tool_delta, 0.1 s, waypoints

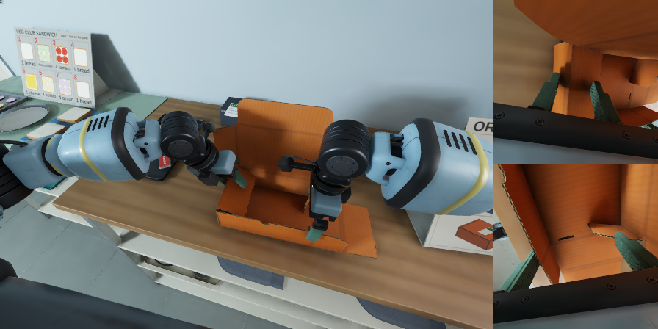R 154 419 261, 2 100 9, 21 -9 97, 110. L -34 423 351, 44 88 18, 87 -36 -34, 46. Base. Camera 492, 0 71 70, 100 0 0

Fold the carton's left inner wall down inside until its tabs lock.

R498496513507500499500 L498490516520511503480 B500500500
